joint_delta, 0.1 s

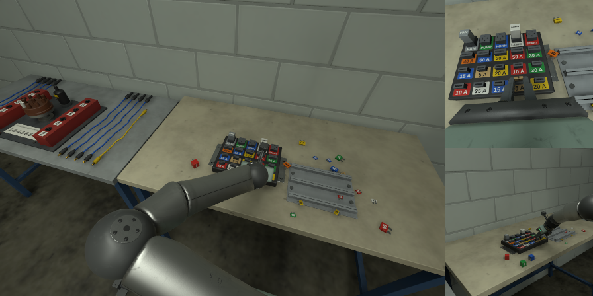R joints -90 69 -78 131 -56 -37 -65, 526 182 68, 71 -1 -71, -1 -100 0, 18. Torso joints 520. Base. Camera 10 173 689, 67 20 -71, 28 -96 0

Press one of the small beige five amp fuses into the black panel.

R501501501500501499499482 B500500500
